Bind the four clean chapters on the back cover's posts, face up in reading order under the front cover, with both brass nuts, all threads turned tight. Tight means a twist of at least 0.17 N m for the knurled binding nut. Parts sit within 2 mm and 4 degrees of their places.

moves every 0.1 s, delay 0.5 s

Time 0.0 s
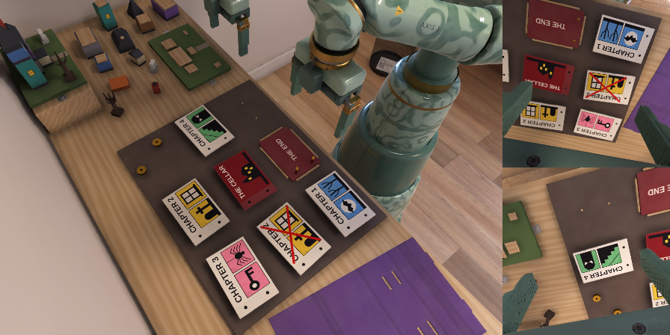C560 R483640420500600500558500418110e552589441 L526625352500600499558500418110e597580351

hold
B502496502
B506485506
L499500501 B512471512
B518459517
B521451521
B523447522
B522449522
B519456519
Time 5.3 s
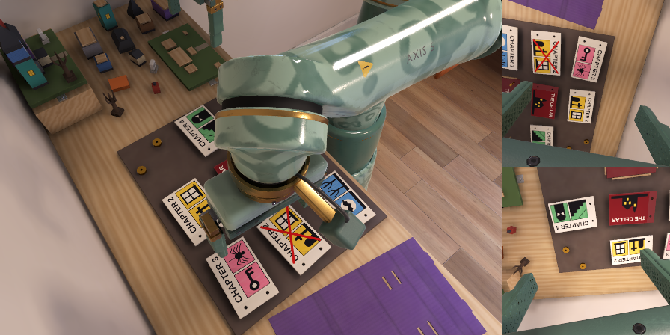C560 R470607388496600500569502428110e491580452 L500603289500600500415500447110e559542331

R479485491503478523500e502502504
R479480487504476525500e502502503
R481475483505474528500e503503504
R485469480505472531500e503504505
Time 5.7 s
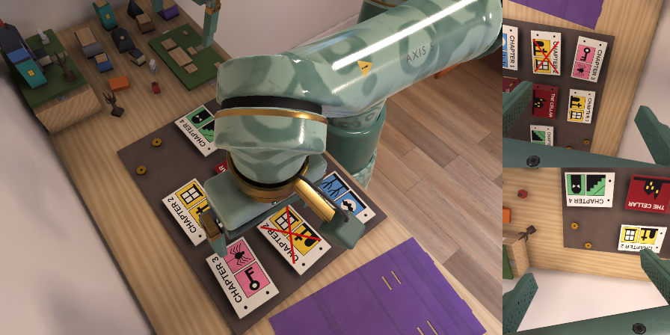C560 R462605386473596498581521445110e492580453 L500603289500600500415500447110e559542331

R491463476506471533500e503504506
R499457472507471535500e504503505
R508452469507470537500e504503506
R519447467507469540500e504504507
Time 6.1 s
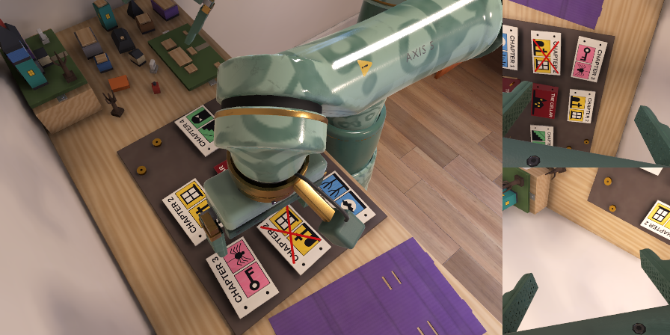C560 R454598382446584489582550473110e492581454 L500603289500600500415500447110e559542331

R530445467508470542500e504504508
R525474484515475543500e502506522
R496529510530484541500e492504544
R488536502536483546500e477493538
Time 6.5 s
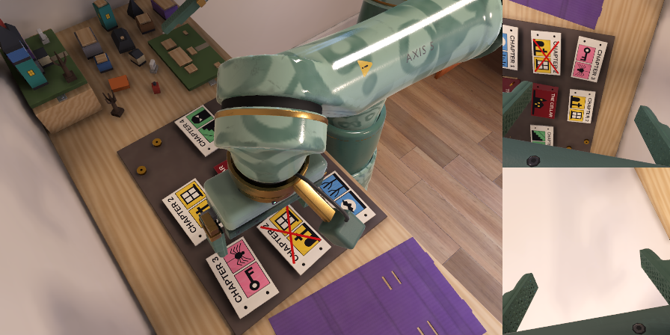C560 R452579369420546462544589513110e494582456 L500603289500600500415500447110e559542331

R508503471532473551500e467481513
R531482451528466554500e463475496
R543485452525465555500e463472492
R545498463523466555500e465470493
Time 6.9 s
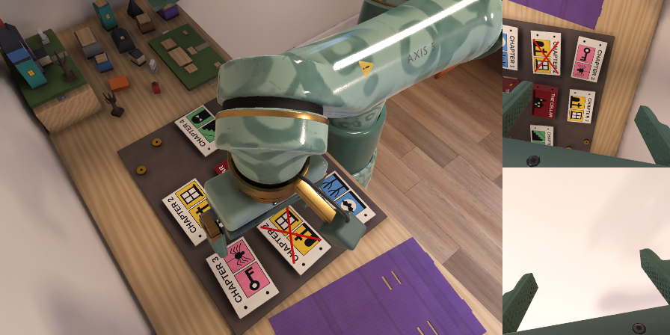C560 R461567361421511440484592537110e495584460 L500603289500600500415500447110e559542331

R542510476522467556500e467468495
R537515488519468556500e470467495
R536514495515467558500e474467493
R536513499511466560500e478467490
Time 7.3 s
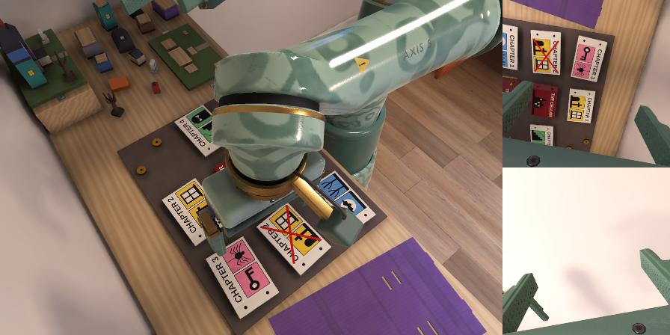C560 R466570349450491414416529546110e483578468 L500603290500600500415500447110e559542331

R532516505508465560500
R524522512506465558500
R518528521506464555500e486471489
R516532528506461552500e488471488
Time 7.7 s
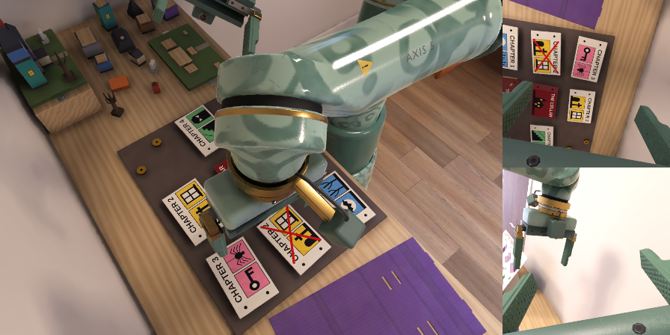C560 R484574340502499400417444499110e469565465 L500603290500600500415500447110e559542331

R513534534506459549500e490470486
R506533537507459545500e492471486
R494530539508460541500e494473488
R484525539508462537500e495474489
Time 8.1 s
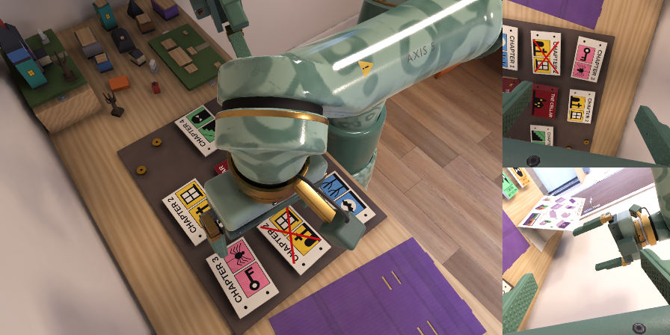C560 R497585345543534416511406467110e460549460 L500603289500600500415500447110e559542331

R477520538508464534500e496475490
R472515536509466530500e497477491
R470509532510470526500
R469504527510473522500
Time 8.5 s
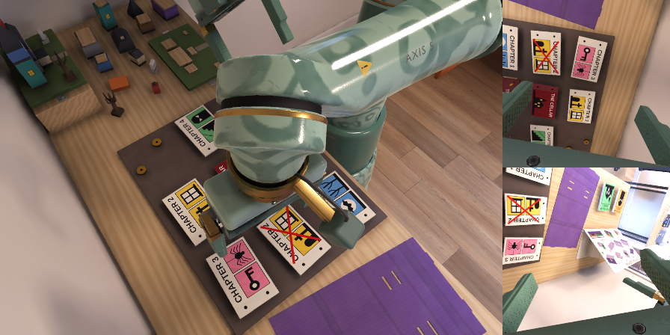C560 R500598358548569445575436485110e457540457 L500603289500600500415500447110e559542331

R471501523510477519500
R474499520509481516500
R478497516507485512500
R483496512506488509500
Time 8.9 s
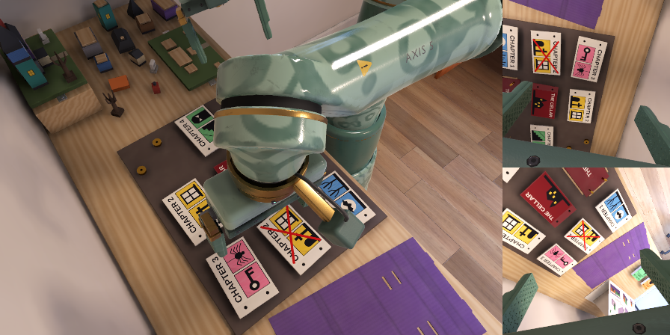C560 R487607376526594479593481531110e454528453 L500603289500600500415500447110e559542331

R488497508505492507500
R494498504503496504500
R498499502
hold
